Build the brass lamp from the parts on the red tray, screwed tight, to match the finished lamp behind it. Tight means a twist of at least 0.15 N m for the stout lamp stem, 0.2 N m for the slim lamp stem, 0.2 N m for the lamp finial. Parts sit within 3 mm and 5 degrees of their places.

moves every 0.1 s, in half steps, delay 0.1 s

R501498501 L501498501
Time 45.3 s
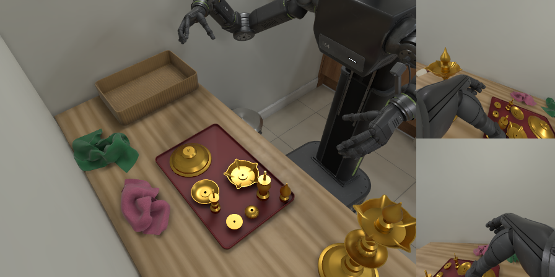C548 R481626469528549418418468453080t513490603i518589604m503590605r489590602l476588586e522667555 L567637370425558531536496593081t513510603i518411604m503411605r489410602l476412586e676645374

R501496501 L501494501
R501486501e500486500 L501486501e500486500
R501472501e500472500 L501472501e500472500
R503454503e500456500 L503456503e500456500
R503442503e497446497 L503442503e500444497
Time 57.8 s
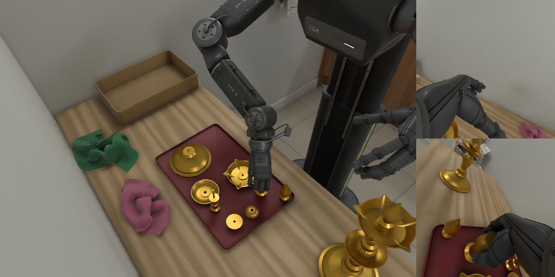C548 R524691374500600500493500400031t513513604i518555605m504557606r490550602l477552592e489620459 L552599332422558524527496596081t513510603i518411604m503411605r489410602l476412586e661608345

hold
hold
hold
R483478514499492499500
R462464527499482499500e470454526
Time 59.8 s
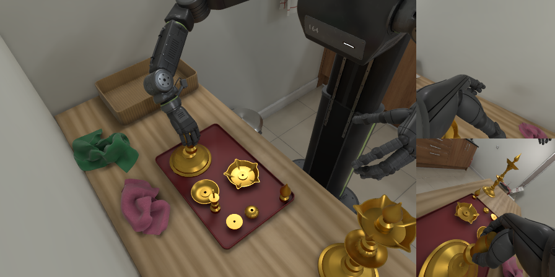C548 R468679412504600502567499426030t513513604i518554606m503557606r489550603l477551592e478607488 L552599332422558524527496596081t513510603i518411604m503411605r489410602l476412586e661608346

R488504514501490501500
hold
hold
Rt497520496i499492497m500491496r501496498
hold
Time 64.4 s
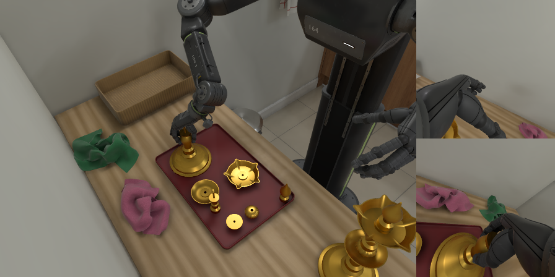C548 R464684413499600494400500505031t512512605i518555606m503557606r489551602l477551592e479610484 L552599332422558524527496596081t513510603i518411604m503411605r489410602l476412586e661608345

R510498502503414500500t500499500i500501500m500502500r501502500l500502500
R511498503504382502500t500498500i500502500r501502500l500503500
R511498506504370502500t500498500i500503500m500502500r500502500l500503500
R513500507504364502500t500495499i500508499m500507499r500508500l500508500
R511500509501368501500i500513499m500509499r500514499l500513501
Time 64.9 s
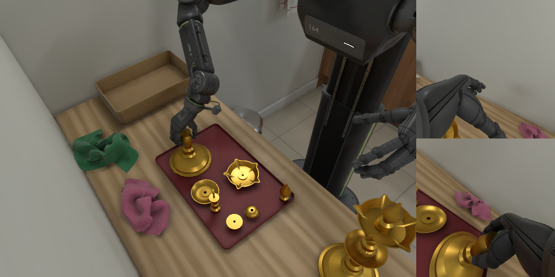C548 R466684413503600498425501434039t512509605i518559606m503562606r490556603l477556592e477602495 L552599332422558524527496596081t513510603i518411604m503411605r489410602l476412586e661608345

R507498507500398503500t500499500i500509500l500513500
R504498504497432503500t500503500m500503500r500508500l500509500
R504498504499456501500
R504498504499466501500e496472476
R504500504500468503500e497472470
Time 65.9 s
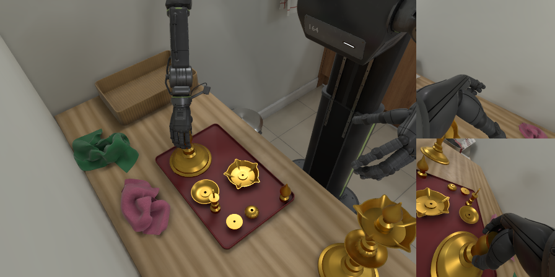C548 R467684413502600501492501400046t512510604i518568606m503568605r490569602l476570592e476589490 L553599332422558524527496596081t513510603i518411604m503411605r489410602l476412586e661608346

R495500513499436501500
R497500511499426499500
R497500508499408499500
R498500507497388500500e507556452
R501498507496372498500
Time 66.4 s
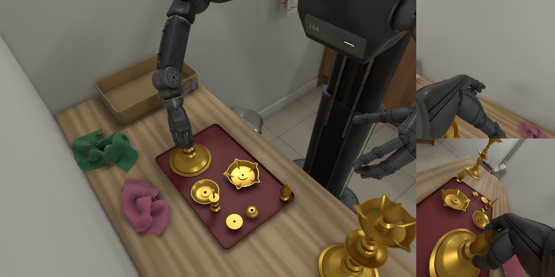C548 R466684415499600502547502412046t512510604i518568606m503568605r490569602l477570592e478606494 L552599332422558524527496596081t513510603i518411604m503411605r489410602l476412586e661608346

R503498506497366497500
R503498506497396494500
R504498504499438496500
hold
hold
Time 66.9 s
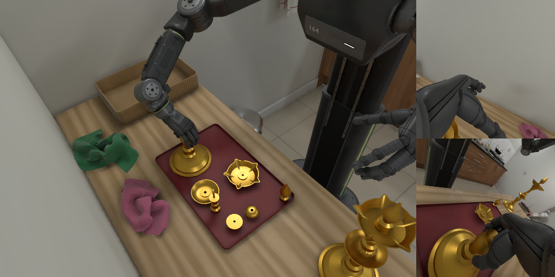C548 R465684415499600500591500458046t512510604i518568606m503568605r490569602l477570592e480610479 L552599332422558524527496596081t513510603i518411604m503411605r489410602l476412586e661608345

hold
hold
Rt500505501i500496500m500496500r500496500l500498500
Rt500506501i500495500m500495500r500495500l500497500
R501500504t500505500i500495500m500495500r500495500l500497500
R501500504500502500500t500505500i500494500m500495500r500495500l500497500
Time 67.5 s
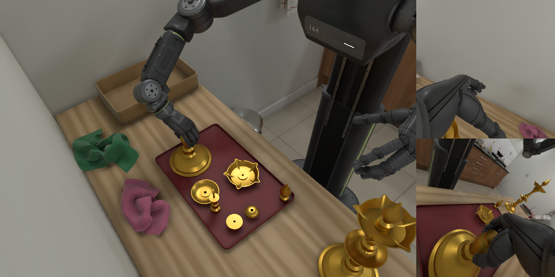C548 R466684415500600500591500459038t512514605i518565606m503564605r490565602l477568592e480610479 L552599332422558524527496596081t513510603i518411604m503411605r489410602l476412586e661608345

R501500504500504500500t500500499i500494500m500499500r500494500l500497500
R501500504500512500500t500501500i500498500r500494500l500496500
R503500503499548501500t501507499i500497499m500498499l500493500e492490544
R501500501499588501500t501513498i499494499m500496499
R503500503497618500500t502517497i499493498m500495499e490472600
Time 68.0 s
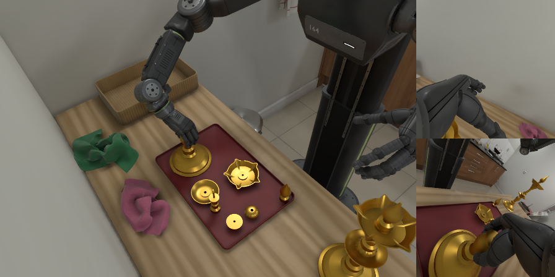C548 R466684415499600501584501446034t512515605i518561606m503563605r490557602l476561592e479609485 L552599332422558524527496596081t513510603i518411604m503411605r489410602l476412586e661608345

R503500503497628500500t502515497i499492498
R503498500496612498500t502515497i499490498m500494499r500498500l500498500
R503498500496590498500
R503498500494572500500e493446510
R501498501496564501500
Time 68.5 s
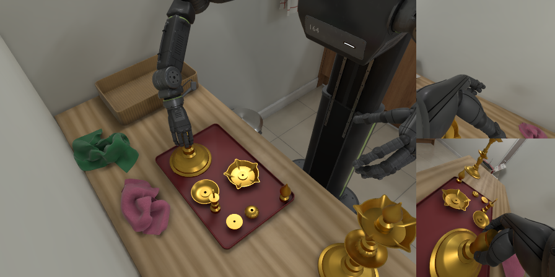C548 R466684415500600502516502401032t513517604i518562605m503562605r490555602l476557592e477600497 L552599332422558524527496596081t513510603i518411604m503411605r489410602l476412586e661608345

R503498503497558500500e491428467
R506498503497552497500
R504500502497546497500t499515497i500490498
R504498502497546500500
R501498501499546501500i500491498r500498499
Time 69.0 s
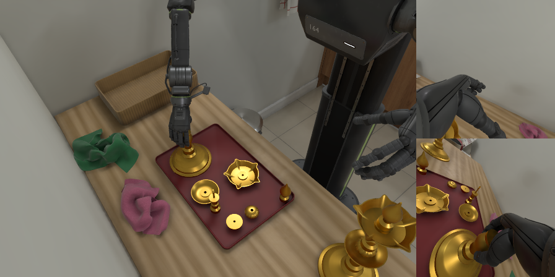C548 R466684414501600501483501402032t511517604i518561606m503562606r490556602l476557592e476595496 L552599332422558524527496596081t513510603i518411604m503411605r489410602l476412586e661608346

R500498503497546503500
R501500501499560501500t504515497
R500500500500588503500
R499500501500614503500e512566481
R497498500498630504500
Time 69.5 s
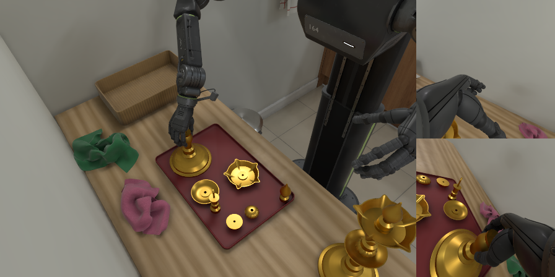C548 R466684414502600501434502425032t512517605i518561606m503562606r489555602l476557592e479607500 L552599332422558524527496596081t513510603i518411604m503411605r489410602l476412586e661608346

R497498500498636504500e508552429
R500500500500638503500e502518397
R500500500500618503500e494468382
R500498503501576504500
R500498503501538504500
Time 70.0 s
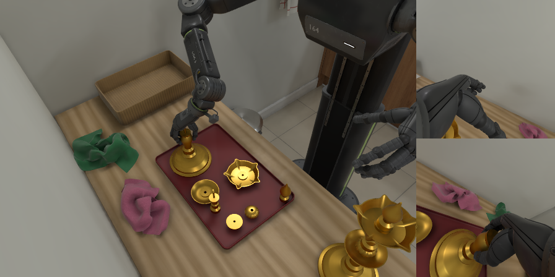C548 R465684414501600499400501496032t512517605i518561605m503562606r489555602l476557592e479608483 L552599332422558524527496596081t513510603i518411604m503411605r489410602l476412586e661608345

Re499488476
hold
hold
hold
Rt501513498i499493499m501496499
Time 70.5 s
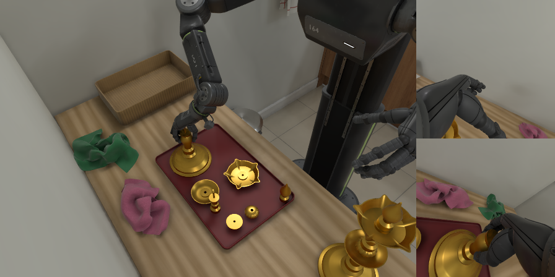C548 R465684414500600499400500507032t512516605i518561605m503562606r490554602l476557592e478606480 L552599332422558524527496596081t513510603i518411604m503411605r489410602l476412586e661608345

R501498501501492501500t500505499i500497499m500498499r500500501e497484494
R501498501501460501500t500499500i500501500m500501500r500501500e493468513
R503498503500422500500t500499500i500501500l500502500
R504498504500392500500t500499500i500502500m500502500r500502499l500503500
R504500504500380500500t499498500i500502500m500503500r500503500l500504500
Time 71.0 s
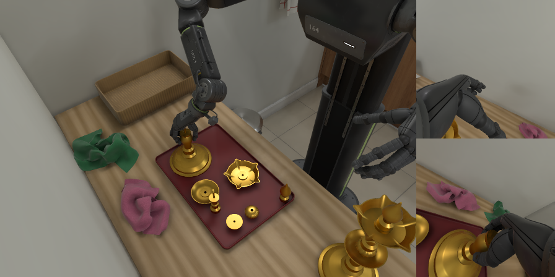C548 R465684414501600500404500472036t513514605i518563606m503563606r489556602l476559592e477601485 L552599332422558524527496596081t513510603i518411604m503411605r489410602l476412586e661608346

R505500506500376500500t499496500i500505500m500505500r500507500l500506500
R505500506500374500500i500505500r500511500l501509500
R505500506500376500500r500510500l500508499e498464530
R508502506499378499500l500506499e495436480
R506500503496402498500e496426446 Le501496499
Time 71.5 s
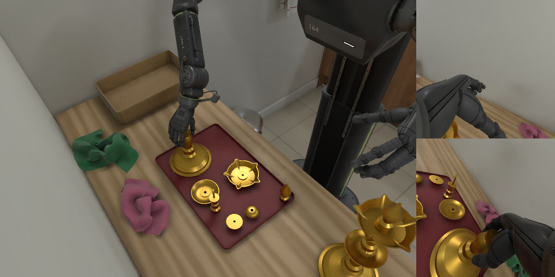C548 R466684415502600502463503407045t512510605i518568605m503568606r489568602l477569592e476593494 L552599332422558524527496596081t513510603i518411604m503411605r489410602l476412586e661608346

R501498501494434503500l500501500e500434436
R497498500
Rt500501500
hold
hold
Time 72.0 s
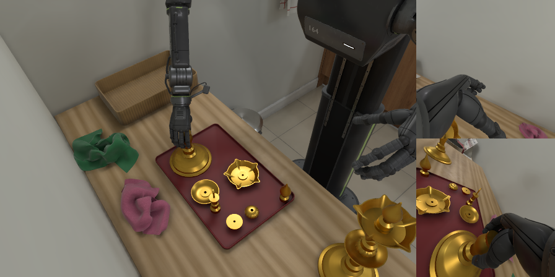C548 R467684414501600500491500400045t512510605i518568605m503568606r489568602l477570592e476583485 L553599332422558524527496596081t513510603i518411604m503411605r489410602l476412586e661608345

hold
hold
hold
hold
hold
Re500508508
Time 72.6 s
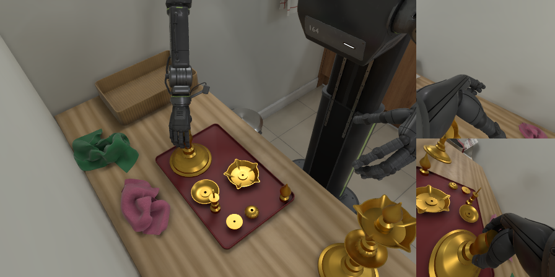C548 R466684414500600500491500400045t512511605i518568605m503568606r489568602l477570592e476584485 L553599332422558524527496596081t513510603i518411604m503411605r489410602l476412586e661608345

Re496526525
Re496544545
Re501560557
Re504566557
Re508570555
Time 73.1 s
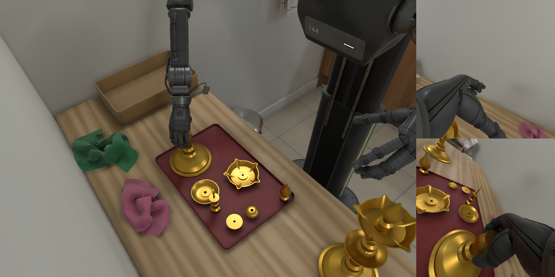C548 R466684414500600500491500400045t512511605i518568605m503568606r489568602l477570592e476592494 L552599332422558524527496596081t513510603i518411604m503411605r489410602l476412586e661608345

Re513570551
R501500504499500501500e514568541
Re511546526
hold
hold
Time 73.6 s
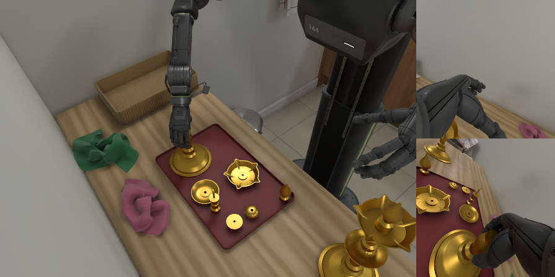C548 R466684414500600500491500400045t512511605i518568605m503568606r489568602l477570592e478603501 L552599332422558524527496596081t513510603i518411604m503411605r489410602l476412586e661608345

hold
hold
R500502503
R499502501
hold
hold
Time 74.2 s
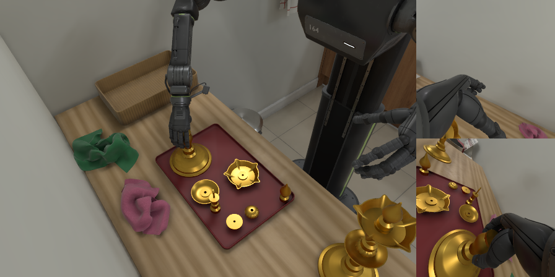C548 R466684414500600500491500400045t512511605i518568605m503568606r489568602l477570592e478603501 L552599332422558524527496596081t513510603i518411604m503411605r489410602l476412586e661608345

hold
Rt500505500i499495500m501494500r500495500l500494500
hold
Rt500505500i500495500m500494500r500495500l500495500
R501500501500502500500t501500500i500495500m500494500r500495500l500494500
R501500501500504500500i500494500m500499500r500495500l500494500
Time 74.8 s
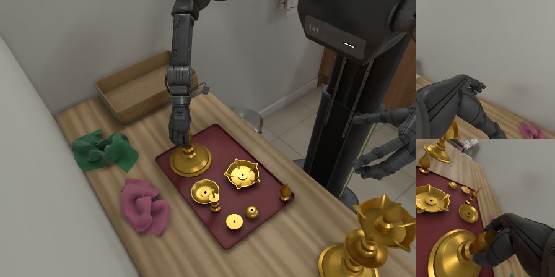C548 R466684414500600500491500400036t512514605i518563606m503562606r489562602l477563592e478603501 L552599332422558524527496596081t513510603i518411604m503411605r489410602l476412586e661608345

R501500501500510500500t500501499i500499499m500499499r500495500l500495500e504512507
R503502503500538500500t500509499i500498499m500498499r500496500e511536517
R503502503500568500500t501515498i500496499m500496499
R500500500499596501500t502517497i500493499m500495499
R499500499497614503500t503515497i500492499m500494498
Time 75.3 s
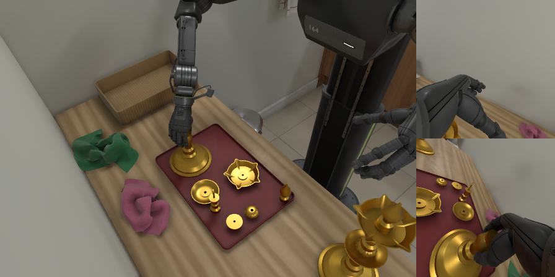C548 R466684414501600502460502408033t512516604i518562605m503563606r489557602l477558592e480610504 L552599332422558524527496596081t513510603i518411604m503411605r489410602l476412586e661608345

R497500497496626504500i499490498m500492498r500498500l500498500
R497500497496632504500e513554444
R497498500498624504500t501515497
R499500499500608503500i500492499e497508418
R503500497500592503500e476446396
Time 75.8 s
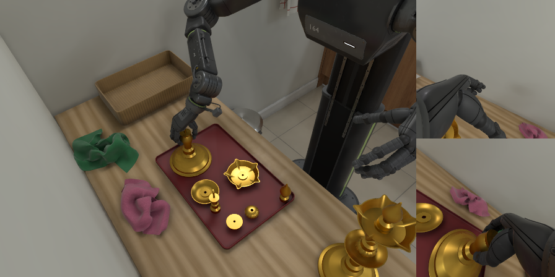C548 R466684414501600500404501471032t513516605i518561605m503561605r489555602l477557592e483620494 L552599332422558524527496596081t513510603i518411604m503411605r489410602l476412586e661608345

R500500500500576503500e468404390
R499498501501550504500r500498500e477416417
hold
R500498503
hold
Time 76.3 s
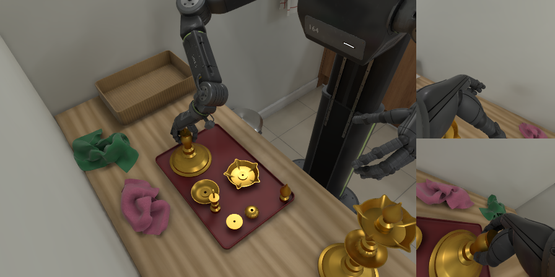C548 R465684413500600499400500506032t512516605i518560605m503561606r489554602l477556592e479608481 L552599332422558524527496596081t513510603i518411604m503411605r489410602l476412586e661608345

hold
Rt501514497m501494498e499492490
R501498501501494501500t500507499i499497499m500498499r500499500e497484491
R501498501501460501500t499500500i500501500m500501500r500501500e493470510
R503500500501424501500t500499500l500501500
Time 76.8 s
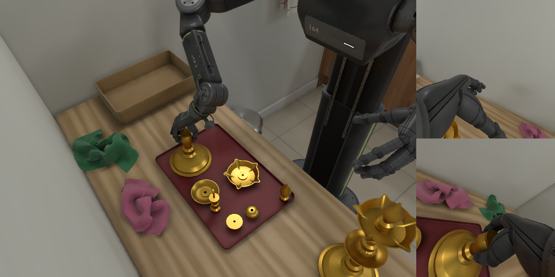C548 R465684413500600500400500494035t513514605i518561605m503562606r489555602l477556592e478605481 L552599332422558524527496596081t513510603i518411604m503411605r489410602l476412586e661608345

R504500502500396500500t500499500i500502500m500502500r500503500l500502500
R504500504500384500500t499499500i500503500m500502500r500503500l500503500
R504500504500378500500t499497500i500504500m500504500r500505500l500505500
R504500504501378501500t499495500i500506500m500505500r500510500l500511500
R505500506500376500500t500497500i500504500r500510500e496456525
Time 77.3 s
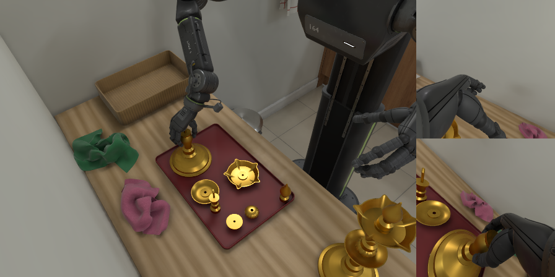C548 R466684414500600500432500427042t512511605i518566605m503566606r489561602l477563592e477598493 L552599332422558524527496596081t513510603i518411604m503411605r489410602l476412586e661608345

R505500506500384500500t500499500r500508500l500507500e496446496
R503498503497418500500e496456481
Rt500501500
R500498500497484503500
hold
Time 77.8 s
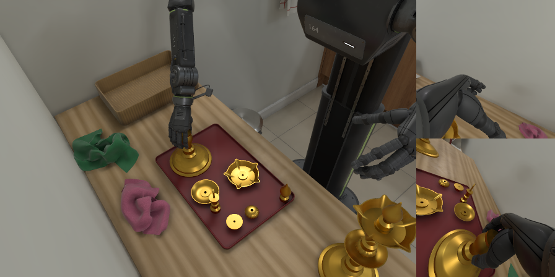C548 R466684414500600500479500402045t512510605i518568605m503568606r489569602l476570592e476590492 L552599332422558524527496596081t513510603i518411604m503411605r489410602l476412586e661608346

hold
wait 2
R503500503500502500500t500505500i500495500m500495500r500495500l500495500
hold
Rt500505500i500495500m500494500r500495500l500495500
R501500501499502501500t500505500i500495500m500494500r500495500l500495500e501514510
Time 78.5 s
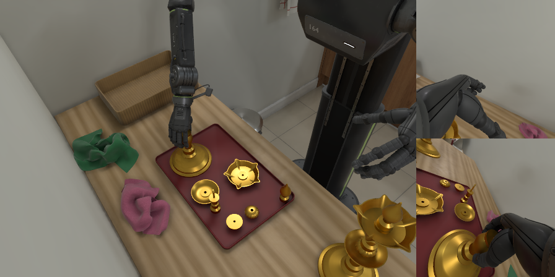C548 R466684414500600500479500402036t513514605i518563606m503563606r489564602l476565592e476591492 L552599332422558524527496596081t513510603i518411604m503411605r489410602l476412586e661608346

R501500501499504501500t500500499i500494500m500494500r500494500l500495500e501518510
R501500501500512500500i500497500m500500499r500494500l500495500e502528517
R504502502501542501500t501507499m501498499r500495500l500495500
R501502501501578501500t501514498i499496499m501497499e513582537
R497500503500606503500t502518497i499493498m500495499
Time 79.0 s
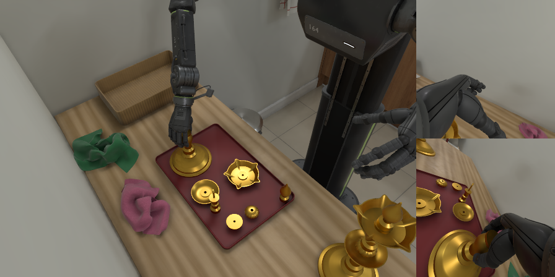C548 R466684414501600501466501406034t512515604i518560606m503562605r489557602l476558592e477599498 L552599332422558524527496596081t513510603i518411604m503411605r489410602l476412586e661608346

R496498501498618504500t502515497m500494498
R496498501497622506500t501515497i499491498m500492498r500498500l501499500e510558461
R497498500498622504500e506542437
R497498500498622504500t499515497e503520412
R499498501500616503500e500494398
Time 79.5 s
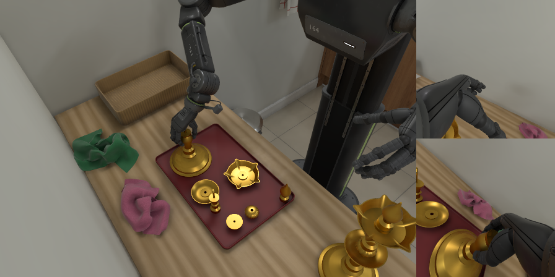C548 R466684413502600500408501462031t514517604i518560605m503561605r489555603l477556592e479610490 L552599332422558524527496596081t513510603i518411604m503411605r489410602l476412586e661608345

R499498501501584504500e500482415
hold
hold
hold
Rt498514497i500493498m500494498r501498499
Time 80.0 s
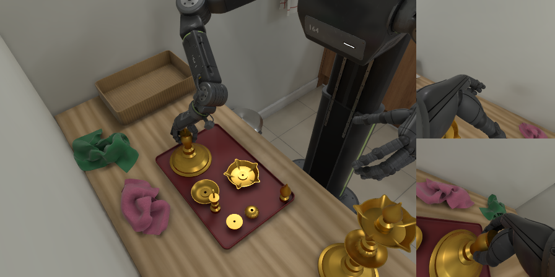C548 R465684413501600499400501506031t514516605i518560605m503561606r489555603l477556592e479607480 L552599332422558524527496596081t513510603i518411604m503411605r489410602l476412586e661608345

Rt498511498i500494499m500495499r501499499
Rt499506499i500497499m500497499r500499500
Rt500501500i499500500m501500500r499500500e499492493
R501498501501478501500t500499500i499501500m500501500r499501500l500501500e494474500
R503498503501442501500t500499500i500502500m500502500r500502500l500502500
R503500503501408501500t500499500i500502500m500502500r500503500l500503500
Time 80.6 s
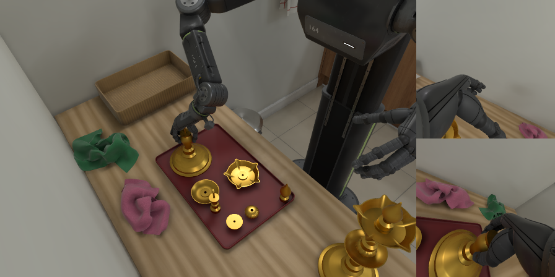C548 R465684413500600499400500499035t514514605i518561605m503563606r489555602l477557592e478604481 L552599332422558524527496596081t513510603i518411604m503411605r489410602l476412586e661608345

R504500504501388501500t499498500i500503500m500503500r500504500l500504500
R504500504501380501500t499495500i500506500m500505500r500510500l500510500e494466566
R505500506500378500500t498495500r501510500
R505500506500378500500t499498500r501508500l500508500
R505500506500376500500t499501500e497454514
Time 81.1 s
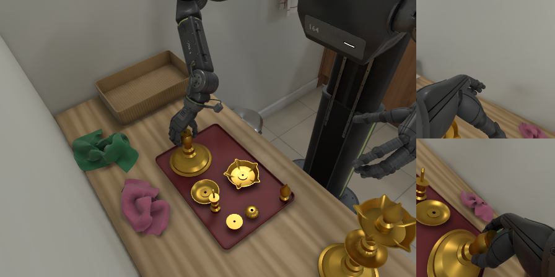C548 R466684414500600501431500427046t513509605i518568605m503568606r489566603l477567592e476597494 L552599332422558524527496596081t513510603i518411604m503411605r489410602l476412586e661608345

R504498504497398500500e496450487
R501498501496438501500
hold
hold
hold
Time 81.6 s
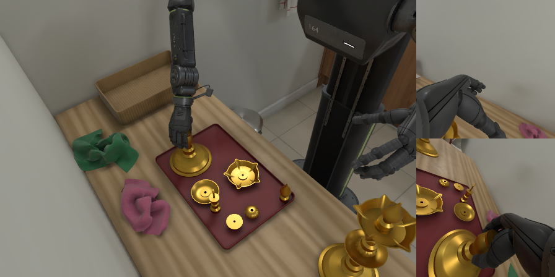C548 R466684414500600500479500402045t513510605i518568605m503569606r490568603l477570592e476590492 L552599332422558524527496596081t513510603i518411604m503411605r489410602l476412586e661608346

R500500503
hold
Rt500503500i500497500m500497500r500497500l500498500
Rt500505500i500495500m500494500r500495500l500496500e500510503
Rt500505500i500495500r500495500
Rt500505500i500495500m500494500r500494500l500496500e501512510
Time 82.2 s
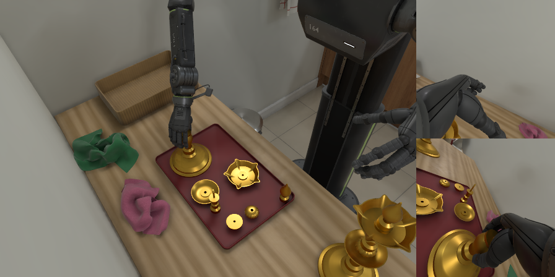C548 R466684414500600500479500402038t513513605i518565605m503565606r490565603l477567592e476591492 L552599332422558524527496596081t513510603i518411604m503411605r489410602l476412586e661608345

R501500501500502500500t500500499i500495500m500494500r500494500l500496500
R501500501500504500500i500495500m500499500r500494500
R503500503500512500500t500506499i500498500m500498499l500494500
R504502502500542500500t501513498i500496499m500497498
R501502501500578500500t502518497i499494498m500495498
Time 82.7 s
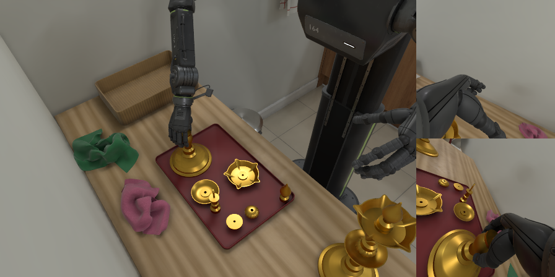C548 R466684414500600500475500403034t512514604i518561606m503562606r490557603l477561592e476595496 L552599332422558524527496596081t513510603i518411604m503411605r489410602l476412586e661608345

R499500501499604501500t503516497e515586519
R497498500498618504500i499493498m500493498r500499500l500498500
R497498500498622504500i500491498e508554459
R497498500498622504500e505538435
R497498500498622504500t501515497e503520412
